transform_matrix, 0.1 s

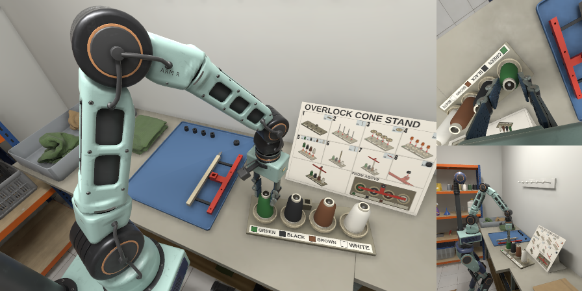R 335 -268 133, 0 0 -100, 39 92 0, 43. Base. Camera -94 -318 757, 67 29 -68, 29 -95 -11
matrix: -0.922 0.388 0.003 0.335 0.388 0.922 0.002 -0.268 -0.002 0.003 -1.000 0.133; gripper: 0.043
base: 0.000 0.000 0.000

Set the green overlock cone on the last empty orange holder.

matrix: -0.922 0.388 0.003 0.335 0.388 0.922 0.003 -0.268 -0.001 0.004 -1.000 0.133; gripper: 0.058
